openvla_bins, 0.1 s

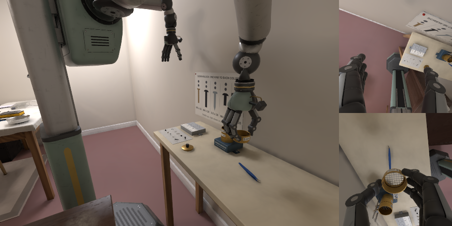R 247 69 549, 6 96 28, -97 12 -19, 52, tips 0 -38 145, 23 23 147, 0 32 147, -23 23 147. L 18 -354 1034, 5 96 29, 63 19 -75, 126, tips 0 76 145, 23 -74 147, 0 -74 147, -23 -74 147. Base. Camera 385, -6 -96 -29

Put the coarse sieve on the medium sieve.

129 123 144 130 162 138 76 128 128 128 128 128 128 128 128 128 128 128 128 128 128 128 128 128 128 255 128 128 128 128 128 128 128 128 128 128 128 128 128 128 128
